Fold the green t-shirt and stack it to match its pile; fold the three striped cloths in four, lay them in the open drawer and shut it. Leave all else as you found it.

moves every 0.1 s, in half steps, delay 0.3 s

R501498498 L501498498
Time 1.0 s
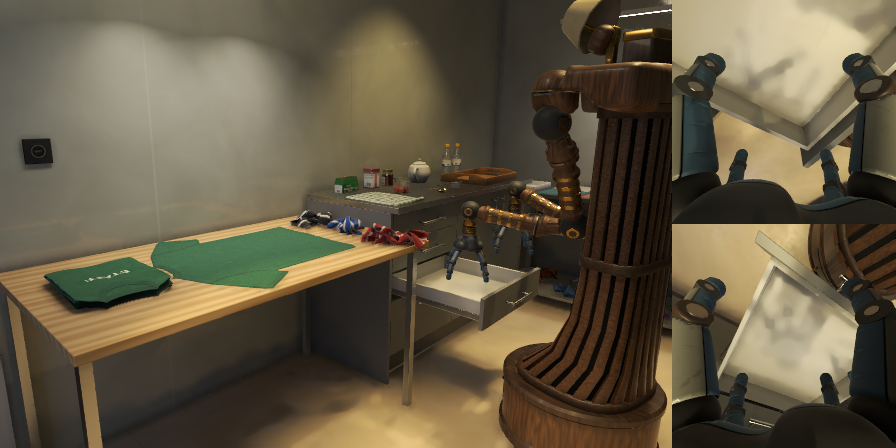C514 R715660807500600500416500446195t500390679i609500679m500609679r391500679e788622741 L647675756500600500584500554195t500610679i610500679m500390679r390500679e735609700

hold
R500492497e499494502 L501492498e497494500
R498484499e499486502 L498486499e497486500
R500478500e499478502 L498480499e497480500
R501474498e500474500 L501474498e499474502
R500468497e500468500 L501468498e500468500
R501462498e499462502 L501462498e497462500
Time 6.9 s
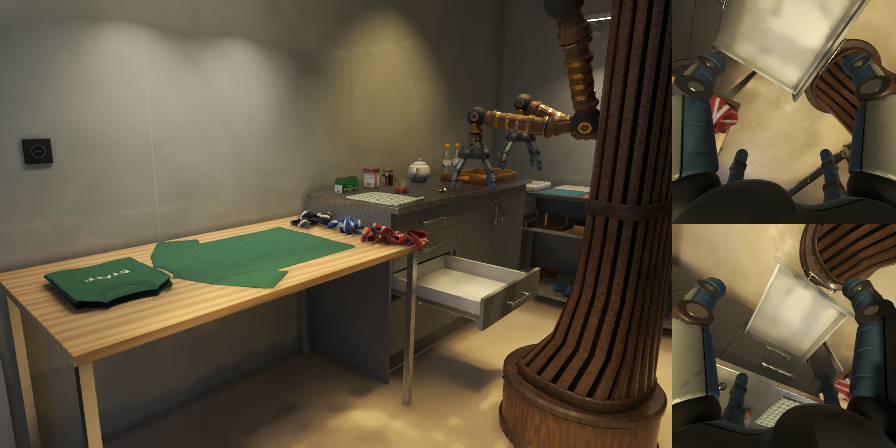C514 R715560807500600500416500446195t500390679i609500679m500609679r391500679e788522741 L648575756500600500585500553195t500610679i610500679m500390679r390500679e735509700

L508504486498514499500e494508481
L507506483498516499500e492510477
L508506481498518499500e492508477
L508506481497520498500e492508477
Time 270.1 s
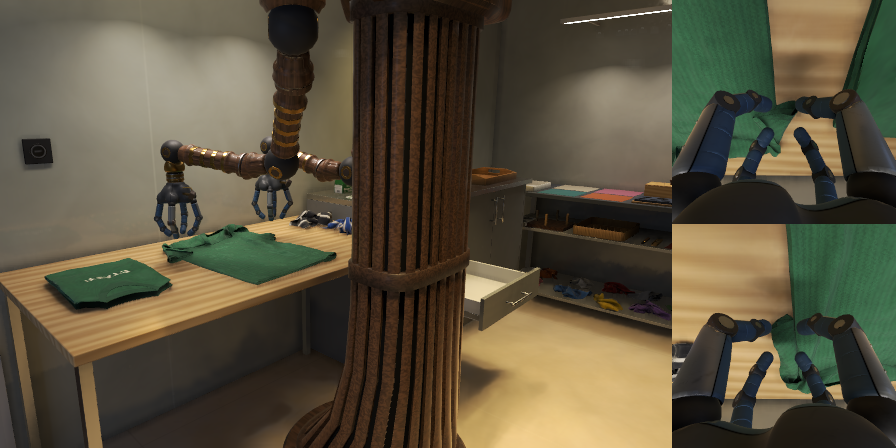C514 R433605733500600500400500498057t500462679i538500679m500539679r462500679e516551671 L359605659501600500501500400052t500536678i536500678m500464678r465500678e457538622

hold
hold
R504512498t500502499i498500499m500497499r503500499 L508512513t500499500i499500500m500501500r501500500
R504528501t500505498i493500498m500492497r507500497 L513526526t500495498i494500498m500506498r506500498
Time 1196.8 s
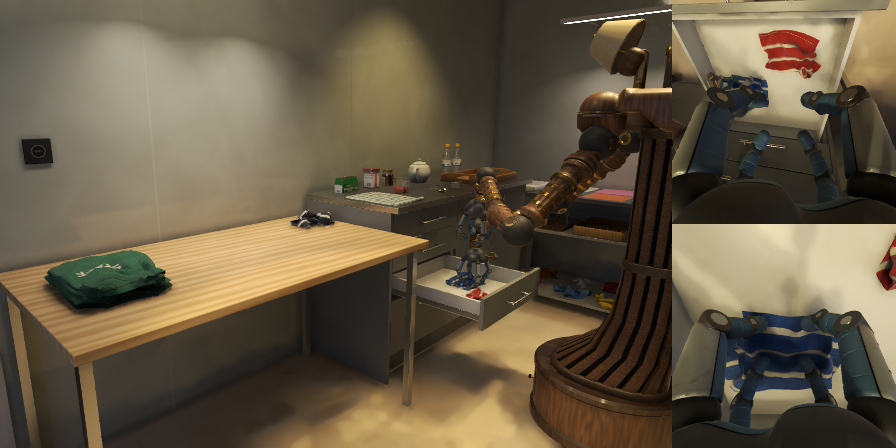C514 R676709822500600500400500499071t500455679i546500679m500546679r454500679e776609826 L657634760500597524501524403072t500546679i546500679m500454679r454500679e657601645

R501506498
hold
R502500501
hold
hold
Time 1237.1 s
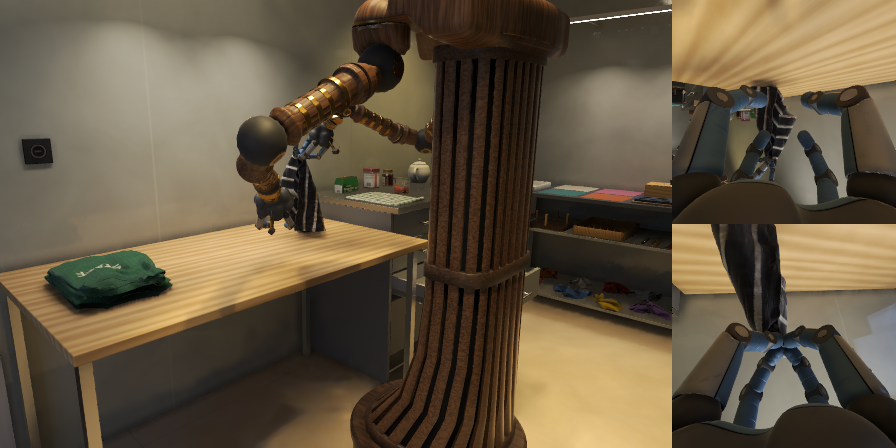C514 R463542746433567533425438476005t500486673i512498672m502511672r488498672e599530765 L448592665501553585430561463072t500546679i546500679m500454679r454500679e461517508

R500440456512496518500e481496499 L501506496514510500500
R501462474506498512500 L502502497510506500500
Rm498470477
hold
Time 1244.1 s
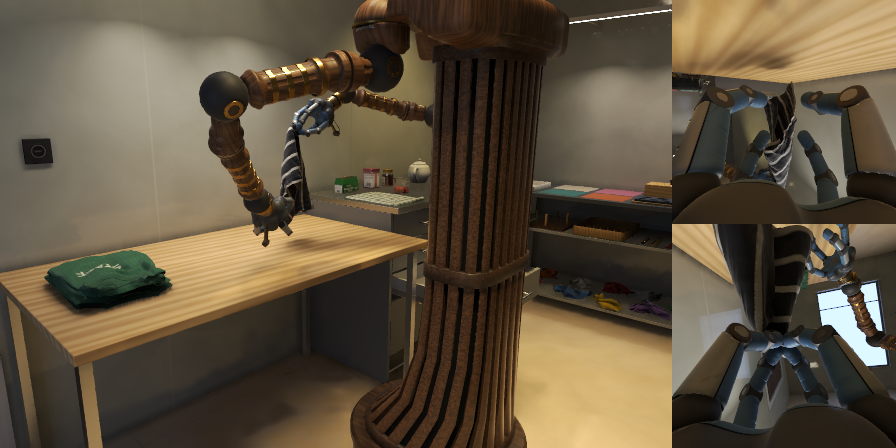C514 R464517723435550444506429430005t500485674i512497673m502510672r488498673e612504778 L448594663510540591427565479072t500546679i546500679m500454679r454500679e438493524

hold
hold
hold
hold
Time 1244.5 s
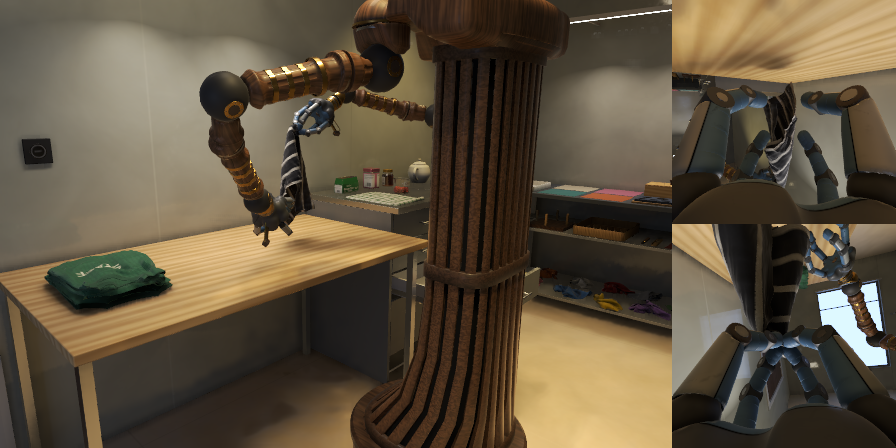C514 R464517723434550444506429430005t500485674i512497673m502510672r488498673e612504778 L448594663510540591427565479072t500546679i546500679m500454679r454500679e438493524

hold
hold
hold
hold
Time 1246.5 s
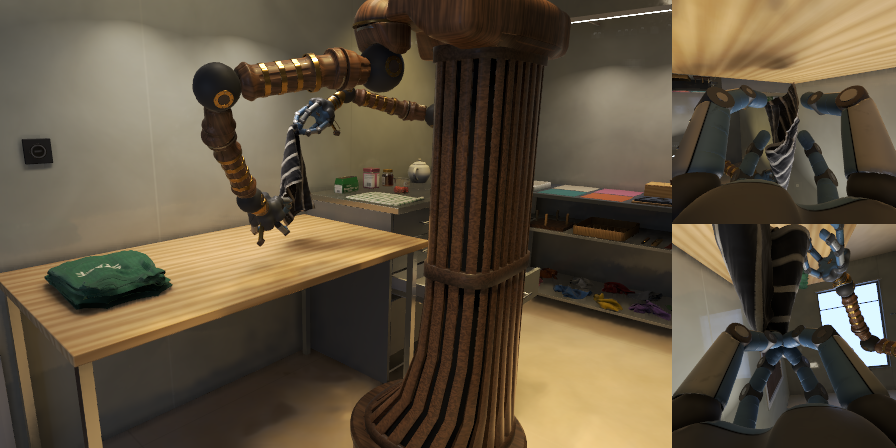C514 R465516723434550444506429429005t500485674i512497673m502510672r488498673e612504778 L446594665515540590425564484071t500545679i546500679m500454679r454500679e430486537

L477504533499528502500t500500501m500500501e481498589
L475504536499528502500t500501501i501500501m500499501e486502586
R503500500 L473504538496528502500t500497499i495500499m500504499r504500499e490508584
L476504534496526502500t500499500i499500501m500501500r500500501e493514579
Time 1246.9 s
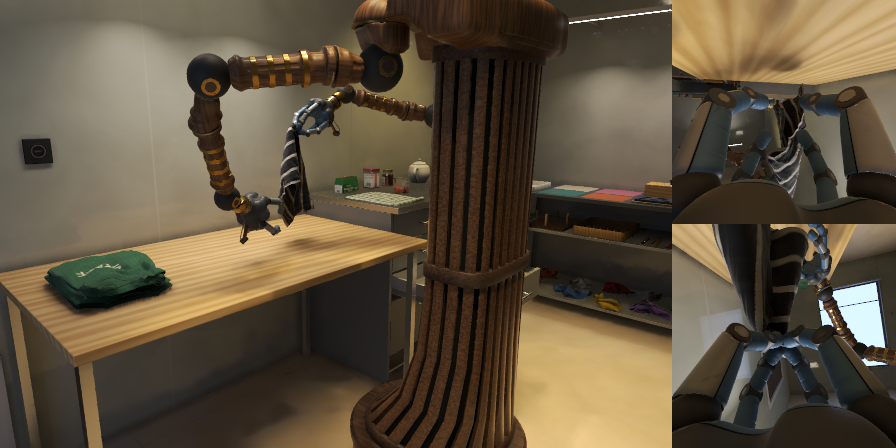C514 R464517724434550444506429430005t500485674i512497673m502510672r488498673e612504778 L440596674538542583423564503066t500543678i542500678m500457678r458500678e422480559

L488502521499516502500e497510552
Li502500501
L502498497i501500500
hold
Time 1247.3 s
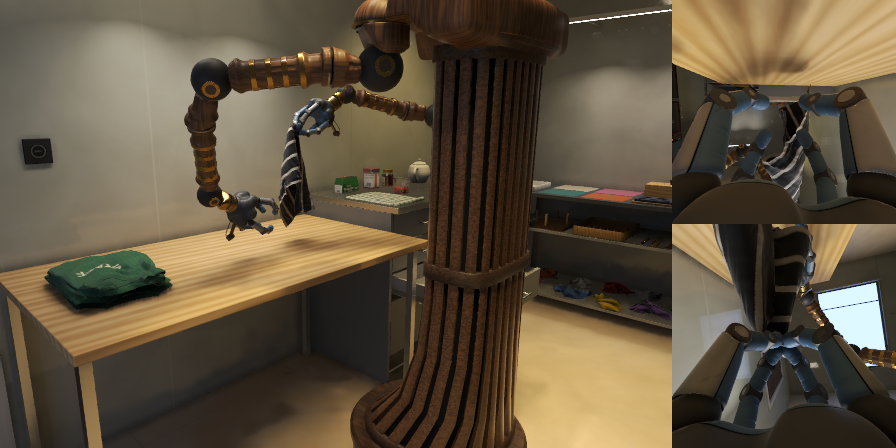C514 R464517723434550444506429430005t500485674i512497673m502510672r488498673e612504778 L434598682554544572425564518064t500542678i541500678m500458678r459500678e419481576

hold
hold
hold
hold
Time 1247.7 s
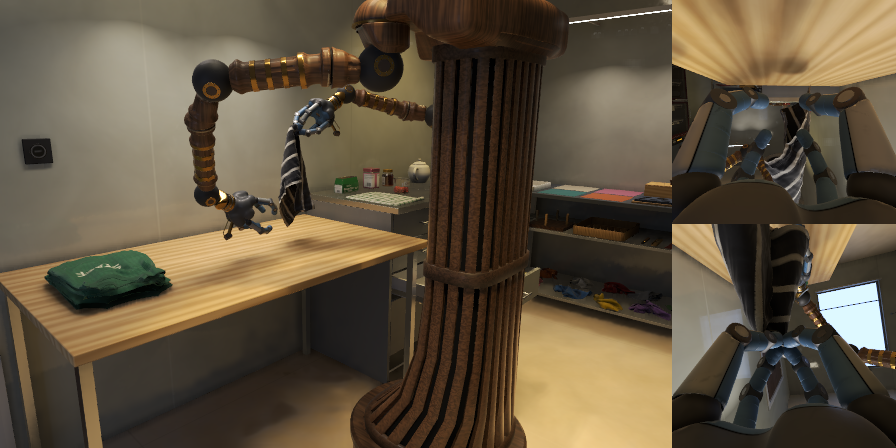C514 R465517723434550444506429429005t500485674i512497673m502510672r488498673e612504778 L434598682556544571425563520065t500543679i543500679m500458679r458500679e419481578

hold
hold
hold
hold
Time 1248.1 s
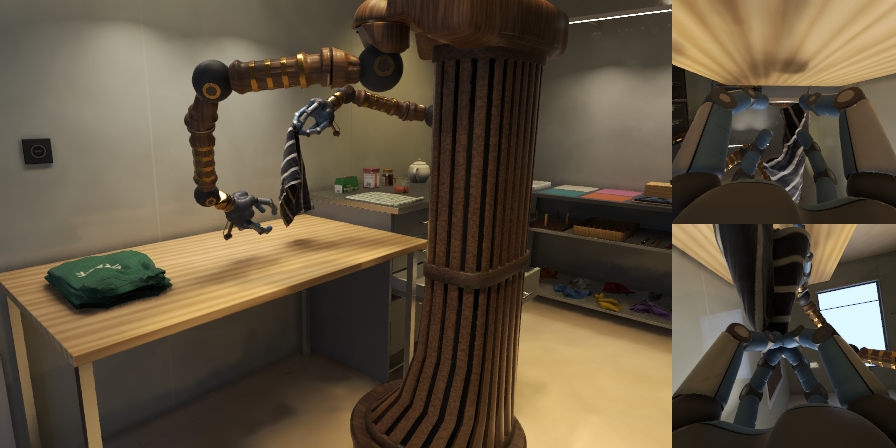C514 R464517723434550444506429430005t500485674i512497673m502510672r488498673e612504778 L434598683556544571425563520065t500543679i543500679m500458679r458500679e419481578

hold
hold
hold
hold
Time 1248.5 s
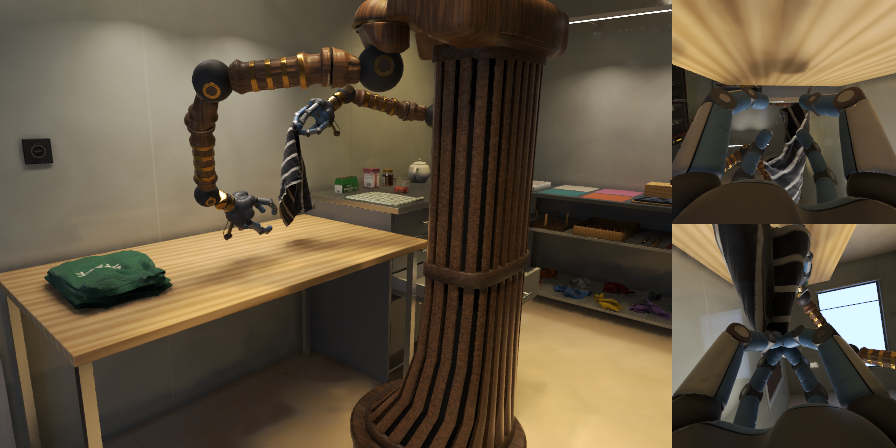C514 R464517723434550444506429430005t500485674i512497673m502510672r488498673e612504778 L434598682556544571425563520065t500543679i543500679m500458679r458500679e419481578

hold
hold
hold
hold
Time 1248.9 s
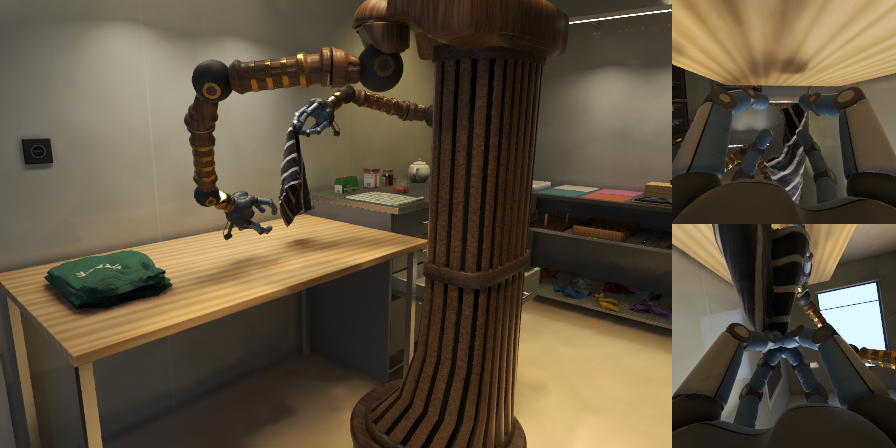C514 R464517723434550444506429430005t500485674i512497673m502510672r488498673e612504778 L434598683556544571425563520065t500543679i543500679m500458679r458500679e419481578

hold
hold
R503492500 L503500517501496498500e502524497
R503486500 L506500533504490498500e504544488
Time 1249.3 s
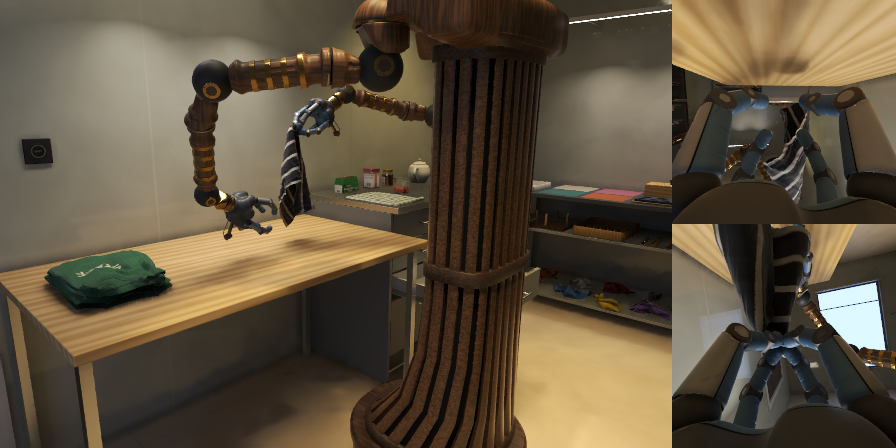C514 R464517723434550444506429430005t500485674i512497673m502510672r488498673e612504778 L434598683556544571425563520065t500543679i543500679m500458679r458500679e419481578

R503484500 L505500538505490496500e507546483
R504484498 L503500537505488496500i499500500e508548486
R504484498 L503502537504488498500e510550483
R503484500 L505500538504488498500e510550485
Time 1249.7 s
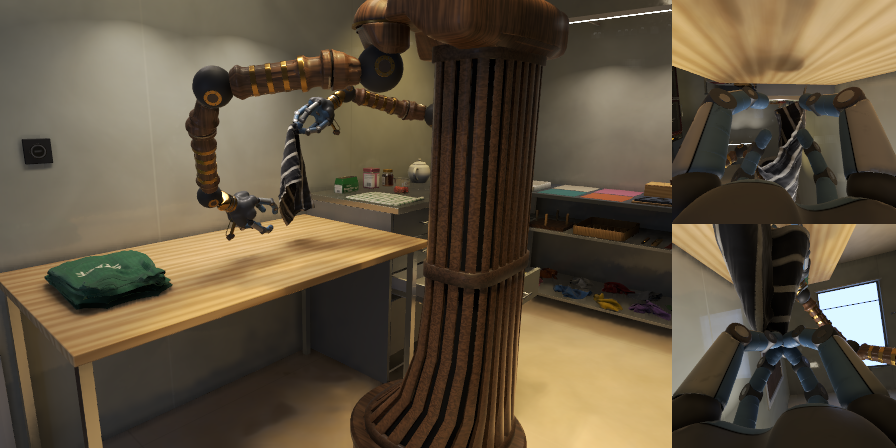C514 R464515724434550444506429429005t500485674i512497673m502510672r488498673e612503778 L434598688553542574425564517065t500543679i543500679m500458679r458500679e420485576

R503486500 L504500540506488499500
R503486500 L505500538506488499500
R503486500 L505500538505488496500
R504486498 L505502538505490496500
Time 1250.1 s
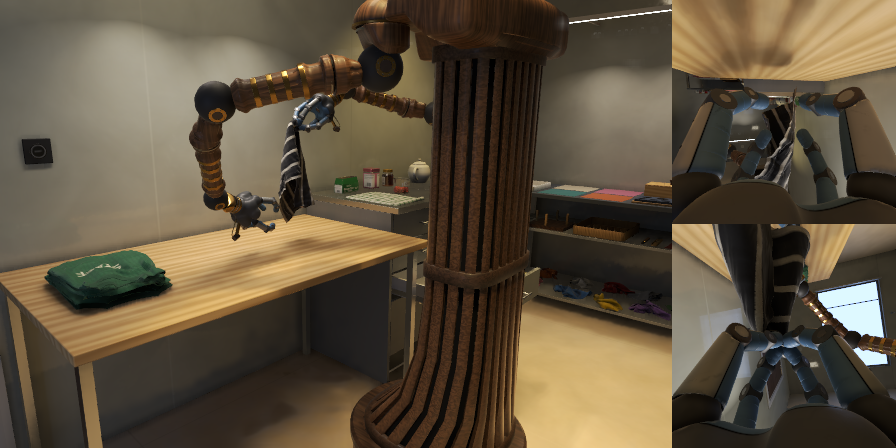C514 R464512723434550444506429429005t500485674i512497673m502510672r488498673e611501779 L434599696547538579426565513065t500543679i542500679m500458679r458500679e422495571

R504490498 L512506538503494500500
L521510539
L523512541
R503498500499500502500 L521512539
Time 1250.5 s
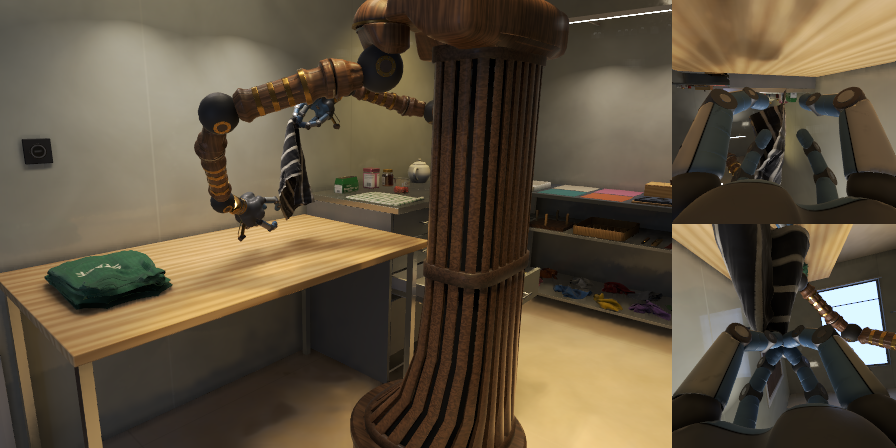C514 R465509723434550444506429430005t500485674i512497673m502510672r488498673e611500779 L434599705542534584426567510065t500543679i542500679m500458679r458500679e423502572

L522512538
L522512535
L514506522
hold
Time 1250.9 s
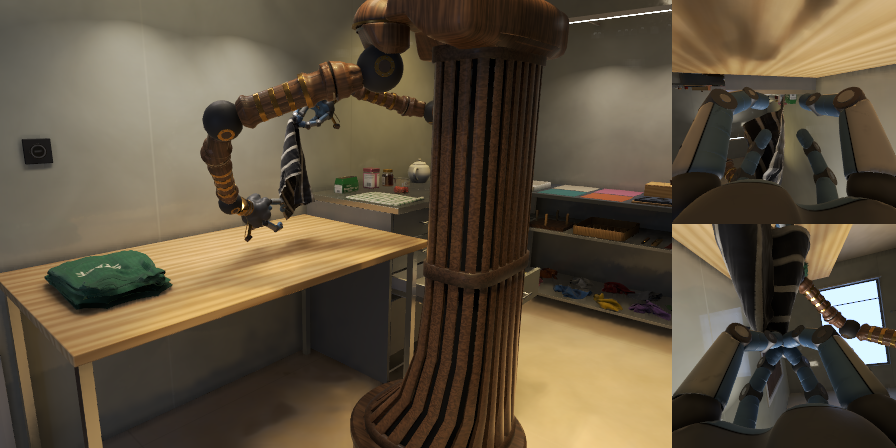C514 R464509723434550444506429430005t500485674i512497673m502510672r488498673e611500779 L439602715542534584426566510065t500543679i542500679m500458679r458500679e424507578

hold
hold
hold
hold
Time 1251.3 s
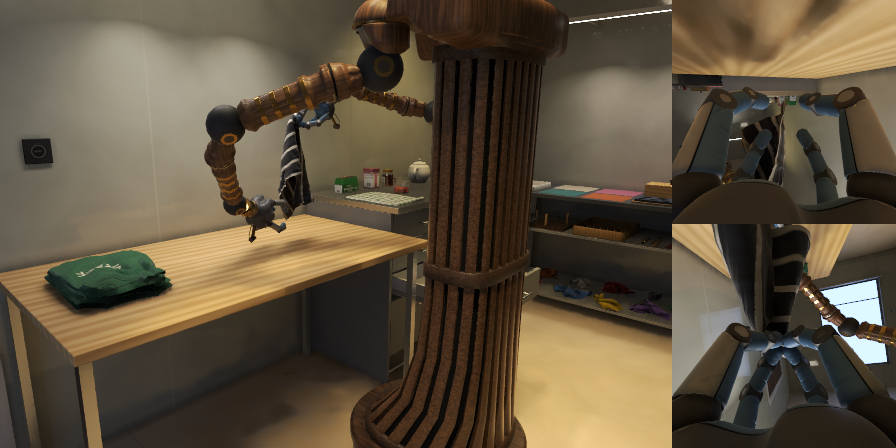C514 R465509723434550444506429430005t500485674i512497673m502510672r488498673e611500779 L441604719542534584426566510065t500543679i542500679m500458679r458500679e425510582

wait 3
L508498513t500498500i499500500m500501500r501500500
L516500526m500502500r502500500
L520502531t500496498i495500498m500505498r506500498
L518500530t500499500i498500500m500502500r502500500
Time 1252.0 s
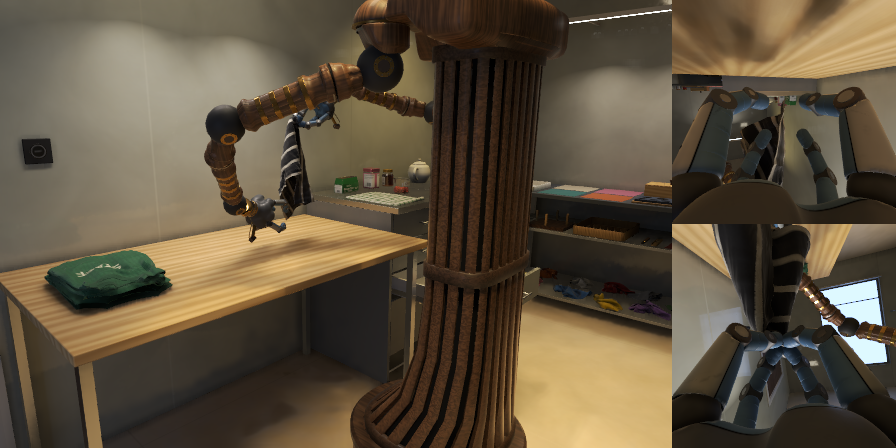C514 R465509723434550444506429430005t500485674i512497673m502510672r488498673e611500779 L441604719542534584426566510065t500543679i542500679m500458679r458500679e425510582

L518498530i499500500
L516498529t500499501i499500501m500500501r501500501
L514500525t500498499i497500499m500503499r504500499
R502498497 L513500519t500493498i490500497m500510497r511500496
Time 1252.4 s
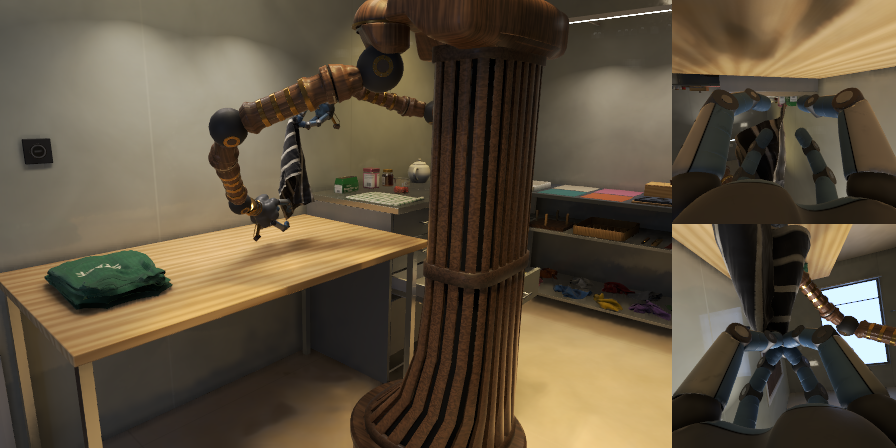C514 R465509724434550444506429430005t500485674i512497673m502510672r488498673e611500779 L445604726542534584426566510059t500540678i539500678m500461678r461500679e426512587

L510500517t500499500i499500500m500501500r501500500e504504525
L510500517t500495498i492500497m500507497r508500497e504502525
L512500518t500501501i502500502m500498502r498500502e505506523
L511500515t500497499i496500499m500504499r504500499e505506523
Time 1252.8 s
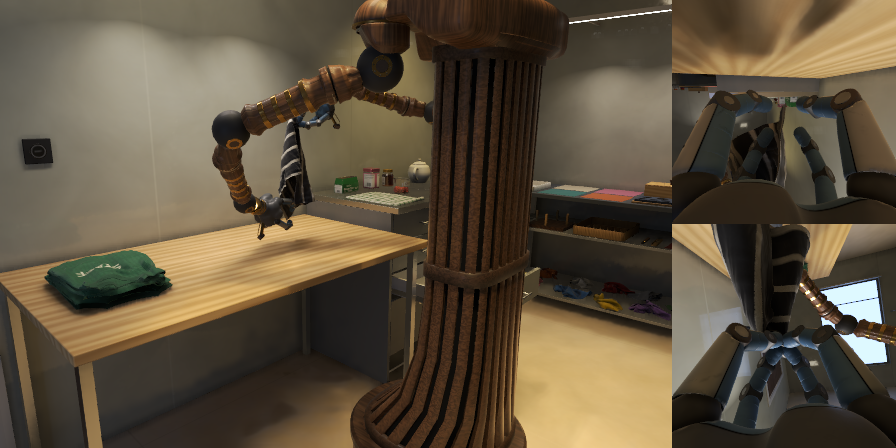C514 R465509723434550444506429430005t500485674i512497673m502510672r488498673e611500779 L447605732542534584426566510051t500536678i534500677m500465677r467500677e427513592

L506498509t500490496i487500494m500514494r513500494
Lt500501500i500500501m500500501r500499500
Lt500496499i493500498m500506498r507500498
Lt500506504i509500505m500491505r490500505
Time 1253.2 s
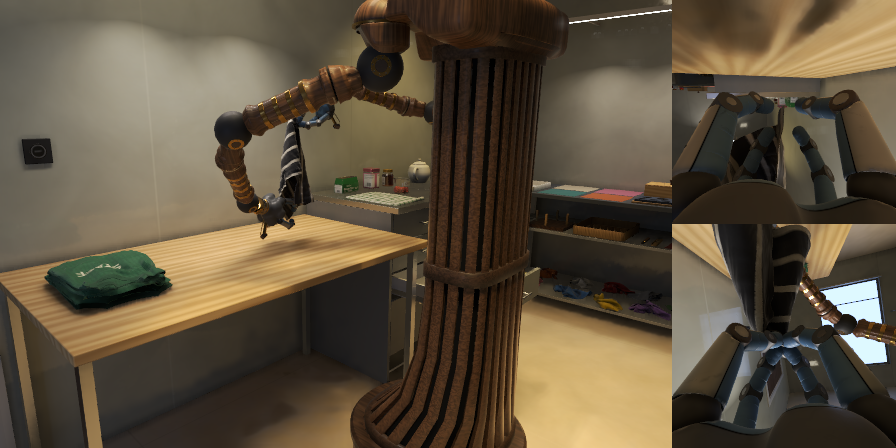C514 R465509723434550444506429430005t500485674i512497673m502510672r488498673e611500779 L449605736542534584426566510047t500534677i532500677m500467677r468500677e427514596

hold
Lt500504502i508500503
Lm500497501
L502498497
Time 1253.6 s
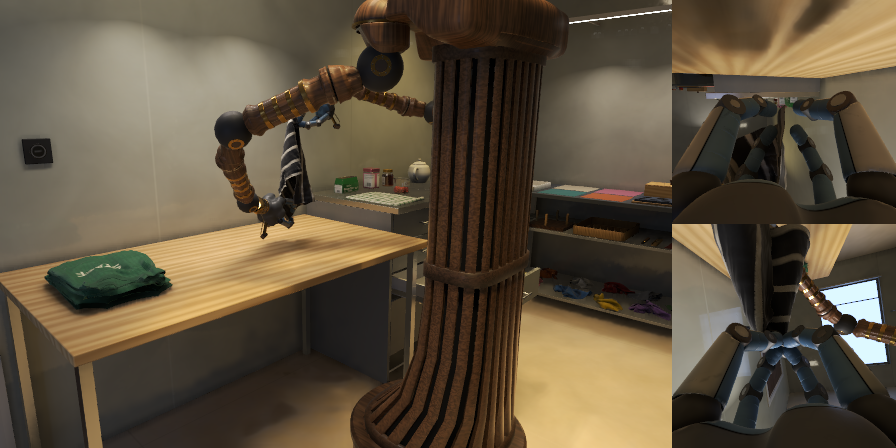C514 R465509723434550444506429430005t500485674i512497673m502510672r488498673e611500779 L449605736542534584426566510039t500531677i527500676m500472676r474500676e427514596

hold
L500498497
hold
hold
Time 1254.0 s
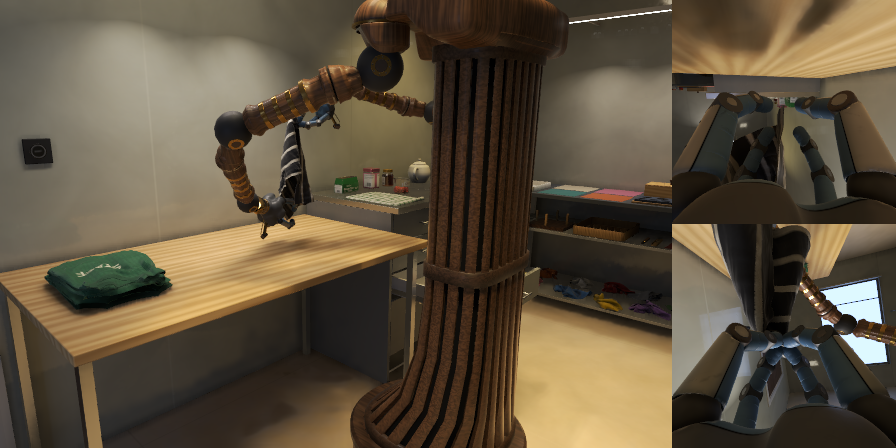C514 R465509723434550444506429430005t500485674i512497673m502510672r488498673e611500779 L449605736542534584426566510049t500535679i535500679m500466679r466500679e427514596

hold
hold
hold
hold
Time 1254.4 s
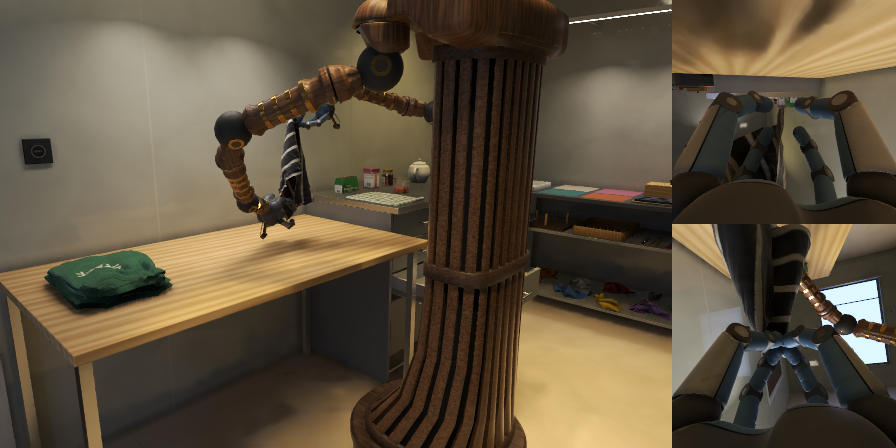C514 R465509723434550444506429430005t500485674i512497673m502510672r488498673e611500779 L449605735542534584426566510050t500535679i535500679m500465679r466500679e427514596

Lt500497500i496500500m500504500r504500500
Lt500495500i494500500m500505500r505500500
Lt500495500m500505500r506500500
Lt500495500i494500500m500506500r505500500
Lt500497499i494500498m500505498r505500498
Lt500489495i483500492m500517492r516500492
Lt500496500i496500500m500504500r504500500
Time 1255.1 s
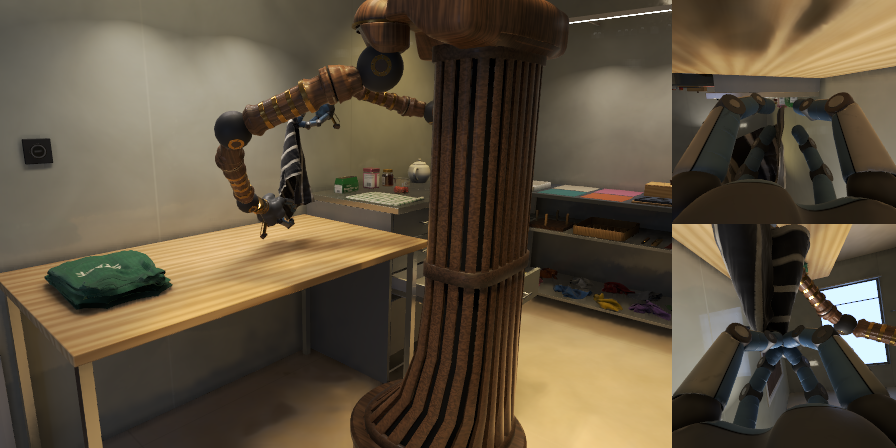C514 R465509723434550444506429430005t500485674i512497673m502510672r488498673e611500779 L449605735542534584426566510041t500531679i530500679m500469679r470500679e427514596

Lt500492502i499500502m500504502r501500502
Lt500498503i503500504m500497504r497500504
Lt500497501i498500501m500502501r502500501
Lt500498500i496500500m500503500r505500500
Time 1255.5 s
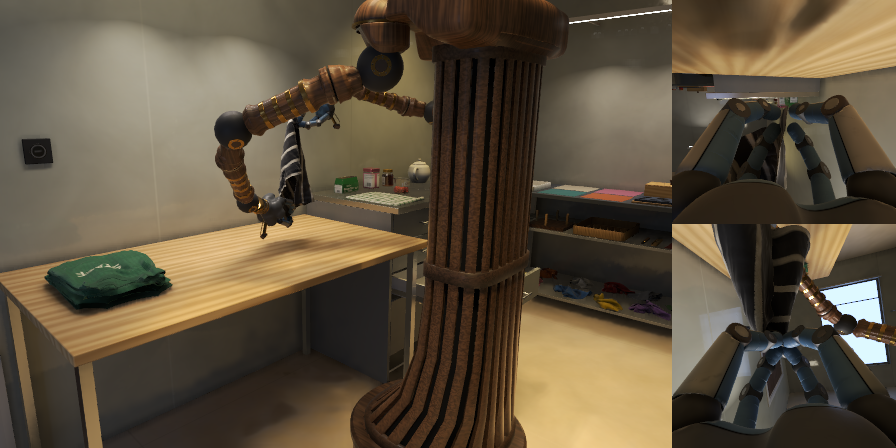C514 R465509723434550444506429430005t500485674i512497673m502510672r488498673e611500779 L449605735542534584426566510021t500522676i518500675m500481675r481500675e427514596

Lt500494497i493500496m500507496r507500496
Lt500489494i486500492m500514492r513500492
Lt500500501i500500501m500500501r500500501
Lt500501502i503500503m500497503r497500503
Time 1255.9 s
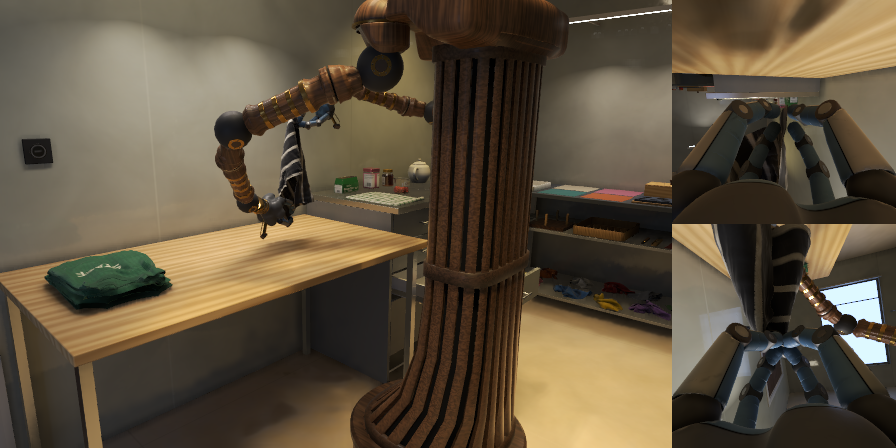C514 R465509723434550444506429430005t500485674i512497673m502510672r488498673e611500779 L449605735542534584426566510020t500519679i520500679m500480679r479500679e427514596

Lt500500503i507501504m499498504r498499504
Lt500496500i504500501m500502501r502500501
Lt500495500m500504500r504500500
Lt500495500m500505500r505500500
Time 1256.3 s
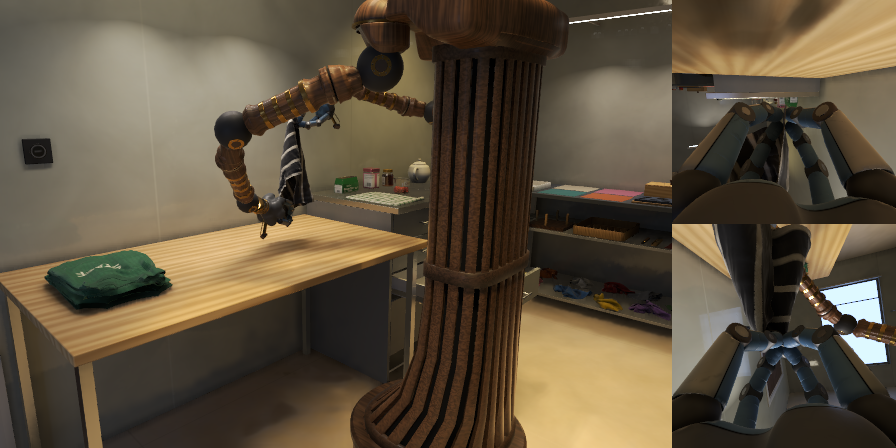C514 R465509723434550444506429430005t500485674i512497673m502510672r488498673e611500779 L449605735542534584426566510012t500516678i516500678m500484677r484500678e427514596

Lt500496500m500505500r505500500
Lt500495500m500505500r505500500
Lt500494499m500507499r507499499
Lt500493500m499508499r508499498
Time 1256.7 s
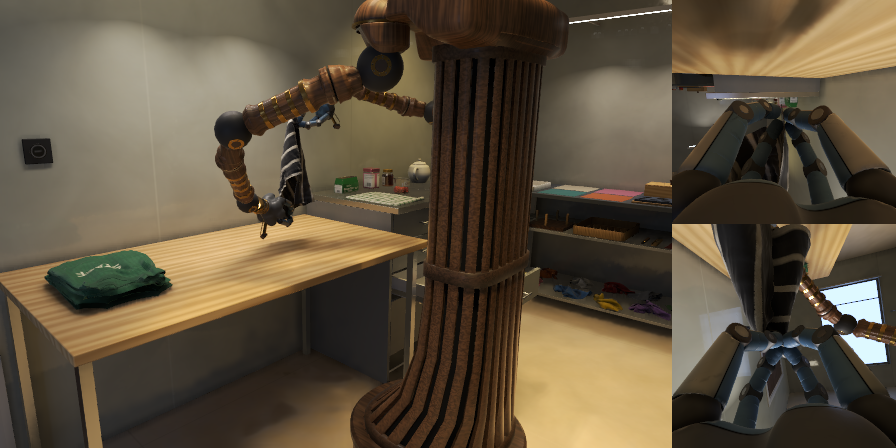C514 R465509723434550444506429430005t500485674i512497673m502510672r488498673e611500779 L449605735542534584426566510006t500511679i520500679m500486679r485500679e427514596

Lt500492499m499509500r510499500
Lm499504497r511500499
Li499500500m499508496r512500497
Lt500481489i481500489m498529483r527500481
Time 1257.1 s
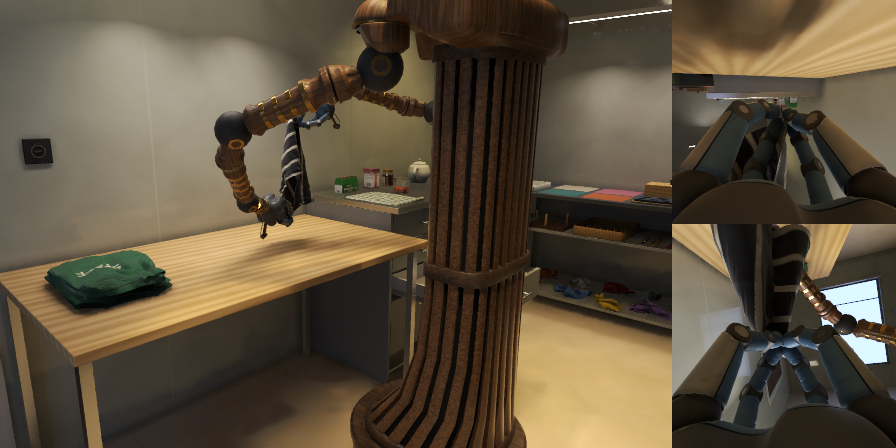C514 R465509723434550444506429430005t500485674i512497673m502510672r488498673e611500779 L449605735542534584426566510002t500509681i520500679m501487682r486500681e427514596

Lt500469480i465500476m497546469r543500464
Lt500461472i459501467m497555456r552501451
Lm497554455r551501453
Li462501469m497554455r550501455
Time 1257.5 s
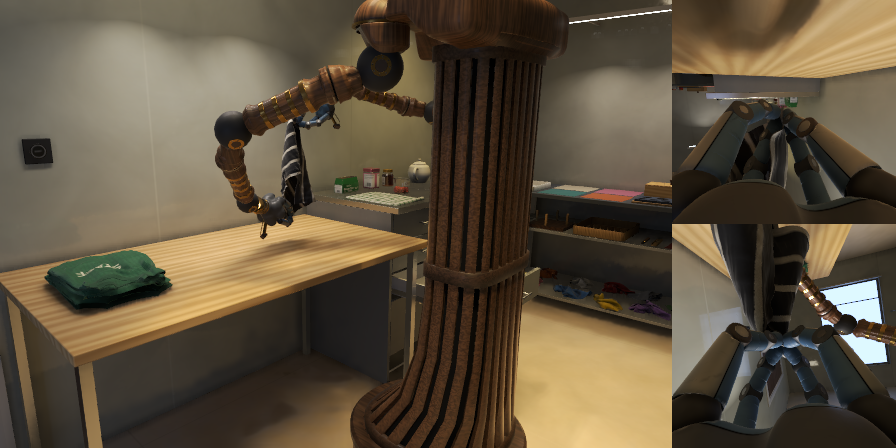C514 R465509723434550444506429430005t500485674i512497673m502510672r488498673e611500779 L449605735542534584426566510000t500506682i518499678m503487683r488499684e427514596

hold
hold
Lr550501455
hold
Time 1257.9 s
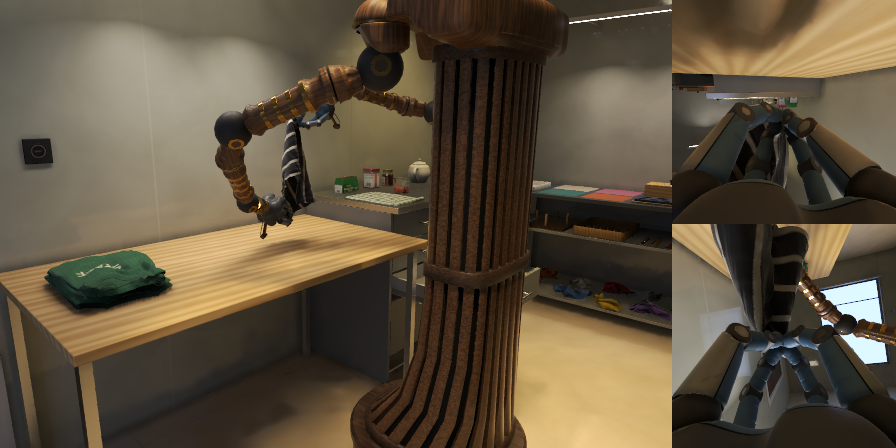C514 R465509723434550444506429430005t500485674i512497673m502510672r488498673e611500779 L449605735542534584426566510000t500507682i515499676m503489683r489499682e427514596

hold
hold
hold
hold
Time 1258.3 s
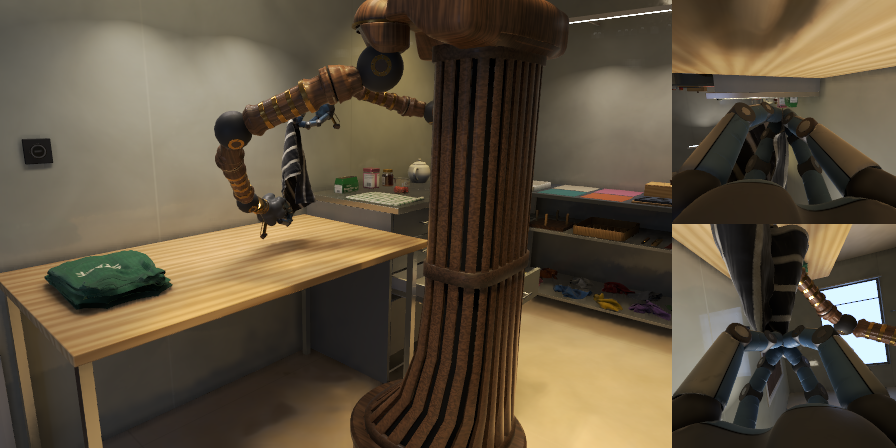C514 R465509723434550444506429430005t500485674i512497673m502510672r488498673e611500779 L449605735542534584426566510000t500507682i515499676m503489683r489499682e427514596

hold
L498492489
L494484481
L492480477
L492482477
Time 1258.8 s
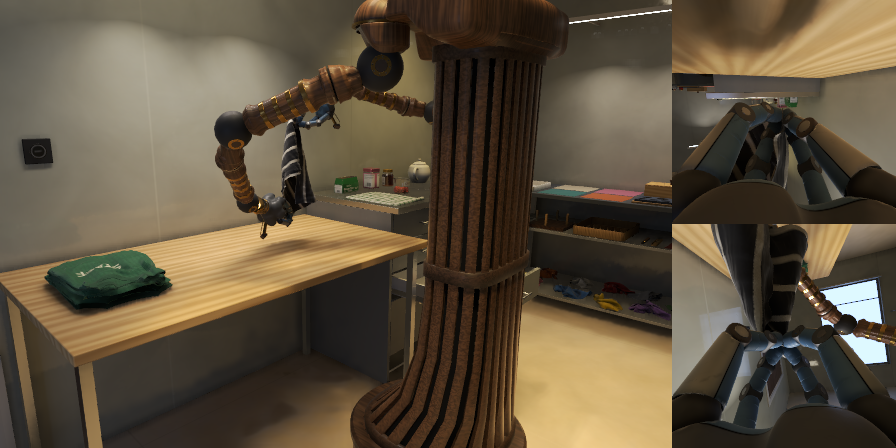C514 R465509723434550444506429430005t500485674i512497673m502510672r488498673e611500779 L449605735542534584426566510000t500507682i515499676m503489683r489499682e427514596

L492482477
L492482477
L491482479
L493480478
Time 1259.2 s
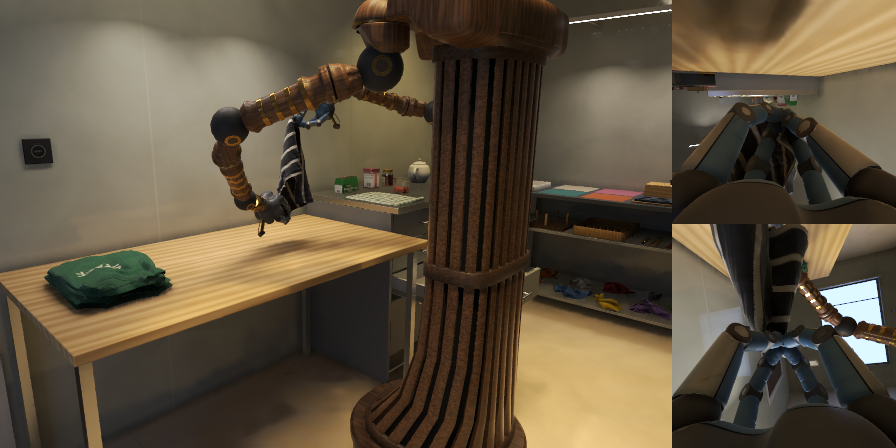C514 R465509723434550444506429430005t500485674i512497673m502510672r488498673e611500779 L447602732541534584426566509000t500507682i515499676m503489683r489499682e426511591

L492472473500498500500
L492462470500496500500
L493456468
L493456468500498500500
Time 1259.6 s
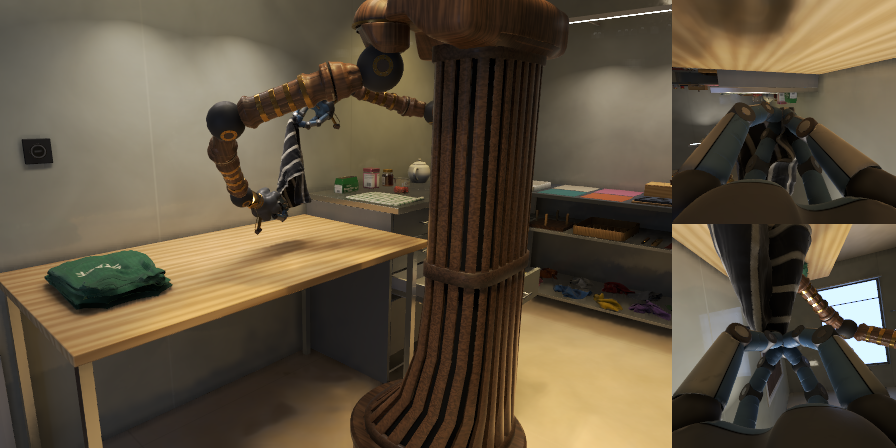C514 R465509723434550444506429430005t500485674i512497673m502510672r488498673e611500779 L445598726541534584426566509000t500507682i515499676m503489683r489499682e424507586

L494458471500496500500
L494456471501496498500
L492456470501496498500
L492460473502496501500
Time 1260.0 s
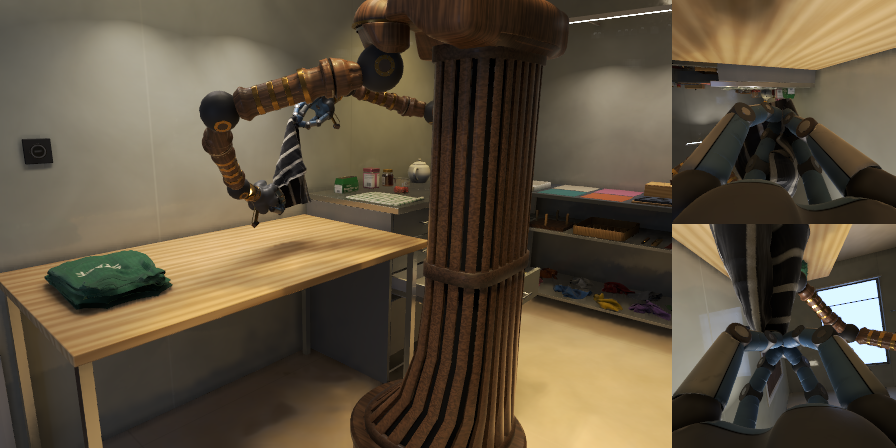C514 R465509723434550444506429430005t500485674i512497673m502510672r488498673e611500779 L443589720539535585425566507000t500507682i515499676m503489683r489499682e422500577

L498476482
L502490494
hold
hold
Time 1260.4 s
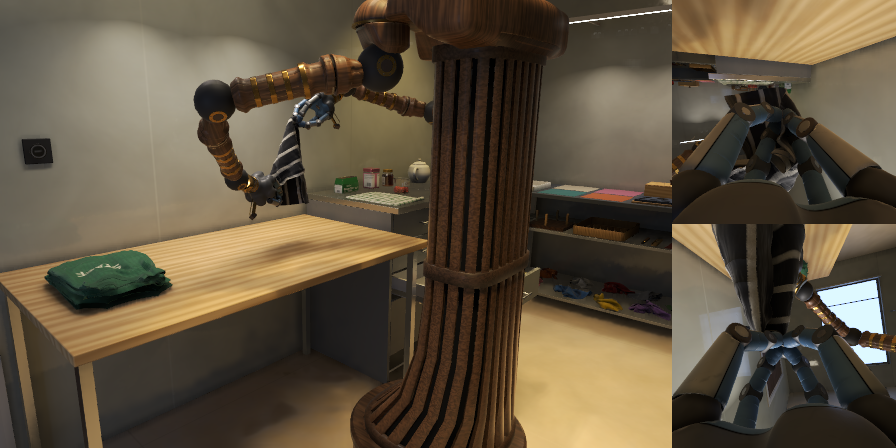C514 R465509723434550444506429430005t500485674i512497673m502510672r488498673e611500779 L440580713536534587425566505000t500507682i515499676m503489683r489499682e422494567

hold
hold
hold
hold
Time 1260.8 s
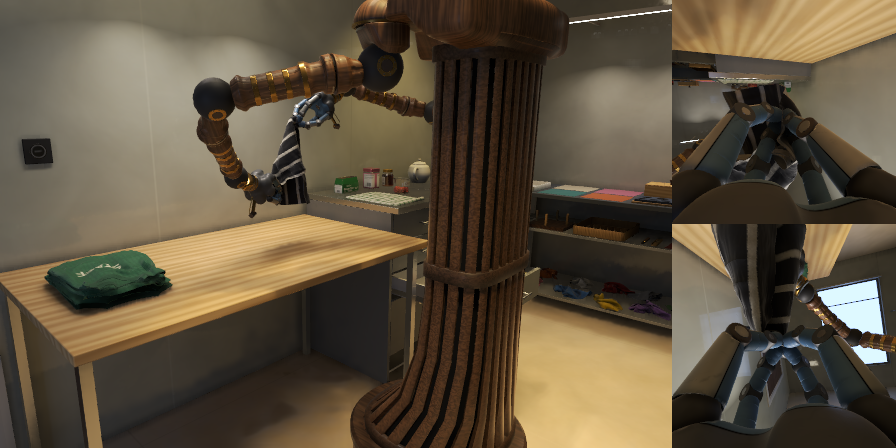C514 R464509723434550444506429430005t500485674i512497673m502510672r488498673e611500779 L440579713536534587425566505000t500507682i515499676m503489683r489499682e422493567

R503498500
hold
hold
hold
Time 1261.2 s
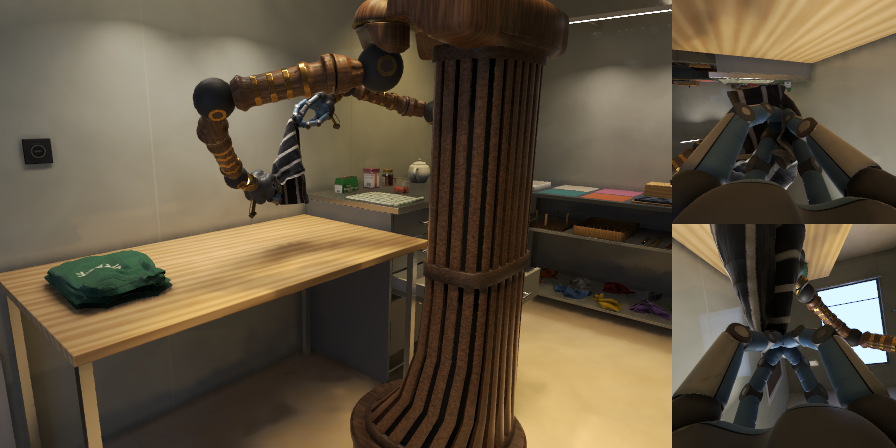C514 R465509723434550444506429430005t500485674i512497673m502510672r488498673e611500779 L440579713536534587425566505000t500507682i515499676m503489683r489499682e422493567

hold
hold
hold
hold
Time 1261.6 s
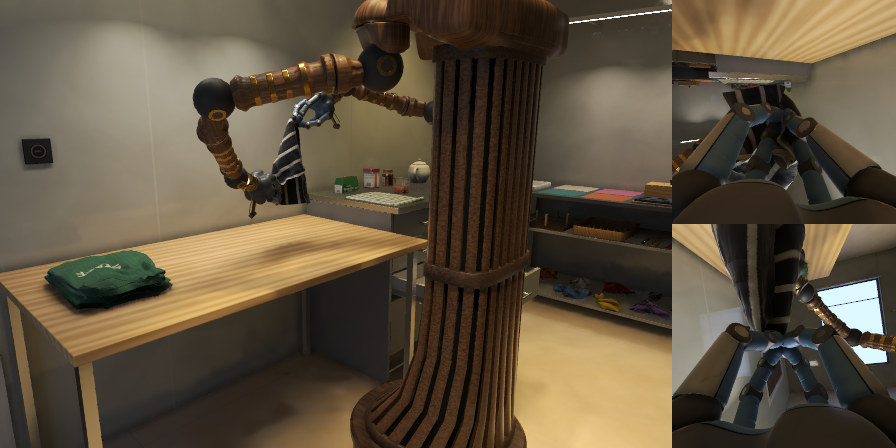C514 R464509723434550444506429430005t500485674i512497673m502510672r488498673e611500779 L440579713536534587425566505000t500507682i515499676m503489683r489499682e422493567

hold
hold
hold
hold
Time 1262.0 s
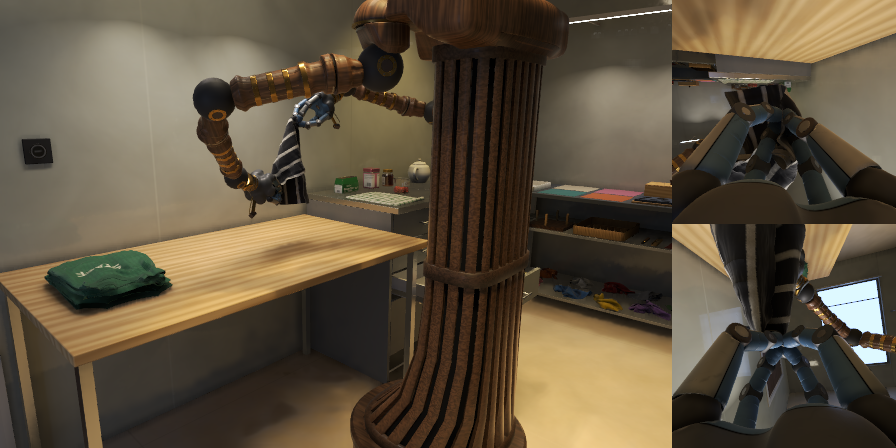C514 R464509723434550444506429430005t500485674i512497673m502510672r488498673e611500779 L440579713536534587425566505000t500507682i515499676m503489683r489499682e422493567

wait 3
R513526502503500500500e510514497 L498474486497498500500
R523556506504502501500e523532492 L494448474
R526566509503502502500e530538489 L495438469497498500500
R526564509503502502500 L496438470496498502500
R526564509504502501500 L494440474
